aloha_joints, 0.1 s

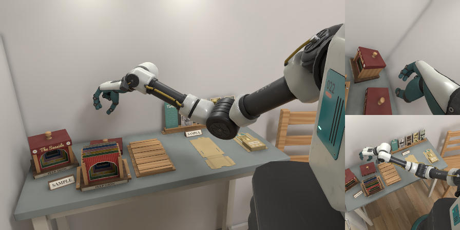R joints 39 30 75 26 -54 -1, 659 -469 186, 39 -5 -92, 91 -12 39, 28, tips 16 25 124, 24 68 125, 6 68 125, -10 40 66, -21 39 59. Torso joints 364. Base. Camera 225 375 526, 18 -91 -38, -98 -19 -2
[0.678, 0.522, 1.309, 0.457, -0.943, -0.012, 0.29, 0.016, 0.025, 0.124, 0.024, 0.068, 0.125, 0.006, 0.068, 0.125, -0.010, 0.040, 0.066, -0.021, 0.039, 0.059, 0.364, 0.000, 0.000, 0.000]

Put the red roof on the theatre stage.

[0.675, 0.523, 1.316, 0.456, -0.947, -0.007, 0.29, 0.016, 0.026, 0.124, 0.024, 0.068, 0.125, 0.006, 0.068, 0.125, -0.010, 0.040, 0.067, -0.021, 0.039, 0.059, 0.364, 0.013, -0.008, -0.001]
